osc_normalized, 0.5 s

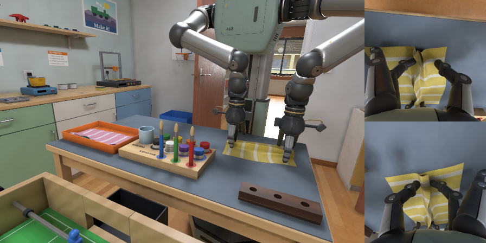R 377 110 20, -1 1 -100, -99 -15 1, 19, tips 0 -19 145, 23 102 130, 0 17 147, -23 103 129. L 361 300 18, -2 0 -100, 99 17 -2, 38, tips 0 29 144, 23 -91 139, 0 -27 146, -23 -90 139. Base. Camera 1081 367 318, -77 -56 -29, -60 80 2

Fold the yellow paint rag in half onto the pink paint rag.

[0.000, 0.000, 0.000, 0.000, 0.000, 0.000, 0.71, 0.000, 0.000, 0.000, 0.000, 0.000, 0.000, 0.000, 0.000, 0.000, 0.000, 0.000, 0.000, 0.022, 0.003, -0.001, 0.000, 0.000, 0.000, -0.31, 0.000, 0.095, -0.007, 0.000, -0.019, -0.022, 0.000, -0.050, -0.002, 0.000, -0.028, -0.023, 0.000, 0.000, 0.000]
